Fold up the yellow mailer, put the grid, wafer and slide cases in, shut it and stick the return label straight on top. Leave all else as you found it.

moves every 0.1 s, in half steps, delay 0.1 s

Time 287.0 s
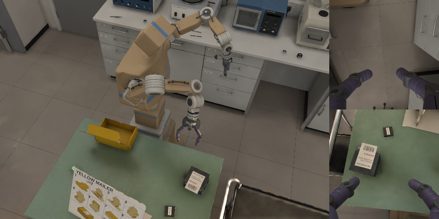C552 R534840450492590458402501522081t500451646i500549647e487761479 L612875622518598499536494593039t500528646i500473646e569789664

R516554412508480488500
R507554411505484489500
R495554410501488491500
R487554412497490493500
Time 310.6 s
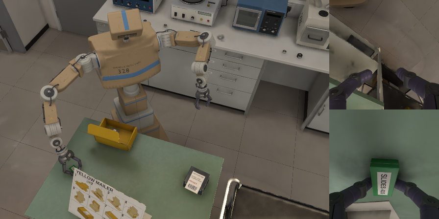C552 R369907445536586464570501571030t500475645i500522645e337820521 L563875544512598486592494539039t500528646i500473646e564789604

R500486507
R499466504
R501442503t500514495i500480493
R501432506t500509497i500487496
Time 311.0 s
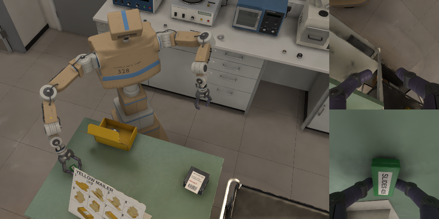C552 R369904445536586465570500571030t500476646i500523646e336819522 L563875543512598487592494539039t500528646i500473646e564789604

R501426506t500507498i500489497
R501440503t500509497i500487496
R501466503t500511497i500484495
Rt500510497i500486496
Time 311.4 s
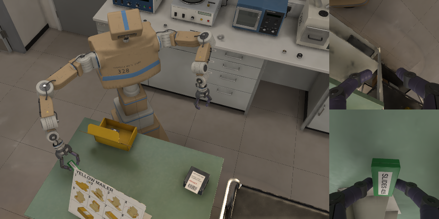C552 R369890446536586465570500571031t500476646i500523646e334813524 L563875544512598486592494539039t500528646i500473646e564789604

Rt500507498i500490497
hold
hold
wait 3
R515458517502502501500e498478503
